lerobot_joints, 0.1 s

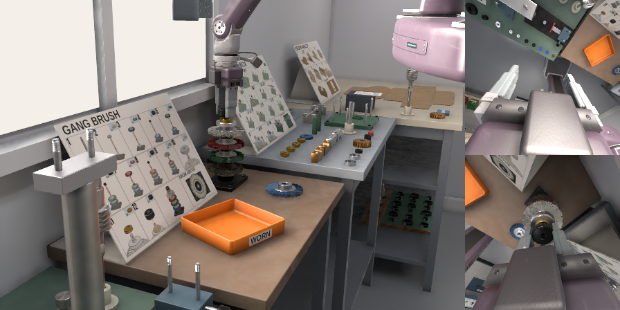R joints 27 66 17 57 1 39 -65, 515 -419 210, 1 1 -100, 60 -80 0, 40. L joints 18 28 0 97 0 55 -18, 468 318 488, 0 0 -100, 0 -100 0, 94. Torso joints 895. Base. Camera 357 935 497, 10 -95 -29, -99 -11 1
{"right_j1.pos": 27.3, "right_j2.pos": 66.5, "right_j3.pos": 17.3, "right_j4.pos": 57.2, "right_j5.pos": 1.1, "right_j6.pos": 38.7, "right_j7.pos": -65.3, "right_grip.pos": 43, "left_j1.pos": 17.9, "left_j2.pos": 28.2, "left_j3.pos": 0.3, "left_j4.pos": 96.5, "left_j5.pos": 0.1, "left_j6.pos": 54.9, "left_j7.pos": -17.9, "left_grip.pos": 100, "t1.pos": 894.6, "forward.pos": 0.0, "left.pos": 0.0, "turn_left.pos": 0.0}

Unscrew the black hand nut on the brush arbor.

{"right_j1.pos": 27.4, "right_j2.pos": 65.8, "right_j3.pos": 17.6, "right_j4.pos": 57.7, "right_j5.pos": 0.5, "right_j6.pos": 38.6, "right_j7.pos": -93.4, "right_grip.pos": 32, "left_j1.pos": 17.9, "left_j2.pos": 27.9, "left_j3.pos": 0.4, "left_j4.pos": 96.8, "left_j5.pos": 0.1, "left_j6.pos": 54.8, "left_j7.pos": -17.9, "left_grip.pos": 100, "t1.pos": 894.9, "forward.pos": 0.0, "left.pos": 0.0, "turn_left.pos": 0.0}
